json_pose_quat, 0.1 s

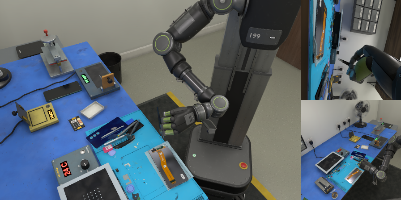R 409 -290 861, -1 -90 -44, 89 -20 40, 0, tips 17 43 98, 23 56 95, 7 50 61, -12 48 55, -26 45 51. Camera 934 -178 1502, -70 -19 -69, -26 97 -1
{"arm": {"position": [0.409, -0.290, 0.861], "rotation": [0.450, 0.723, 0.444, -0.280], "gripper": 0.000, "thumb": [0.017, 0.043, 0.098], "index": [0.023, 0.056, 0.095], "middle": [0.007, 0.050, 0.061], "ring": [-0.012, 0.048, 0.055], "little": [-0.026, 0.045, 0.051]}}

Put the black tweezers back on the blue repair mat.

{"arm": {"position": [0.406, -0.295, 0.857], "rotation": [0.395, 0.776, 0.427, -0.243], "thumb": [0.020, 0.056, 0.089], "index": [0.025, 0.043, 0.083], "ring": [-0.012, 0.048, 0.056], "little": [-0.026, 0.046, 0.052]}}
